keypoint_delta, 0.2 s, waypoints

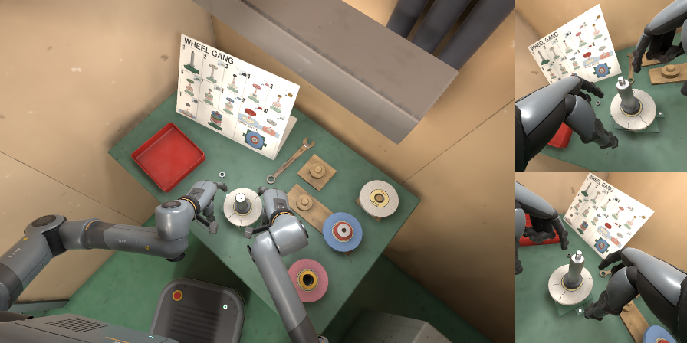R -2 912 214, -26 97 0, 6 2 100, 54, tips 16 -2 123, 28 94 125, 6 44 75, -13 41 66. L -138 916 232, 17 98 -7, -21 -4 -98, 55, tips 17 3 124, 28 -95 125, 6 -43 75, -13 -40 66. Base. Camera 1076, -2 94 34, 100 2 0

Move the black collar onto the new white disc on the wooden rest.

R500520500500500496501500505t500500500i500501500m500500500r500500499 L500520501t500500500i500500500m500500500r500500499 B500500501
